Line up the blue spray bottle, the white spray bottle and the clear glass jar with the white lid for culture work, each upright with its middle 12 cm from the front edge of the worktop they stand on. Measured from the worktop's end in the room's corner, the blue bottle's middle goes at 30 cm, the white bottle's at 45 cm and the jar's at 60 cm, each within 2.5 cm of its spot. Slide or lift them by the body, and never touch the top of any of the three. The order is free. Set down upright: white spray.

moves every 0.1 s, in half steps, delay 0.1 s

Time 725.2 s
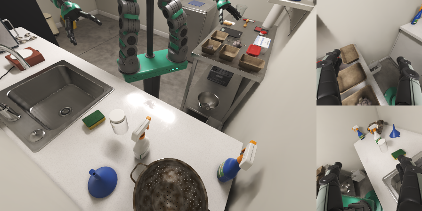C551 R421580428561546436421539452126t500425646i512574647m488574647e414540524 L630592521542553426411510456126t500575645i512426647m488426647e538545578

hold
R505508490499498501500t500505500i500495500m500495500
R508522476497496506500
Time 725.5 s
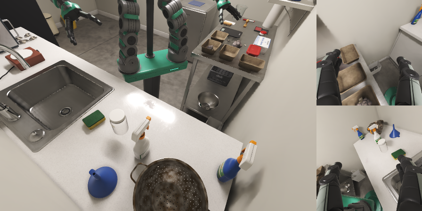C551 R421580428561546436421539452126t500425646i512574647m488574647e414540524 L630592521542553426411510456126t500575645i512426647m488426647e538545578

R514538457495494510500
R519550441493494513500t500504500i500496500m500496500
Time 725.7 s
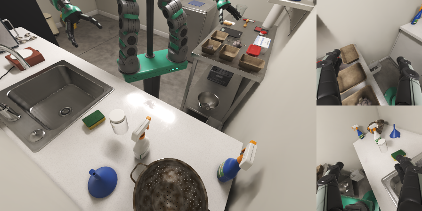C551 R422583425562546437421536450122t500430646i512569647m488569647e412540523 L630592521542553426411509456126t500575645i512426647m488426647e538545578

R522560430490492515500
R523566423491492517500t500500501i500499500m500499500
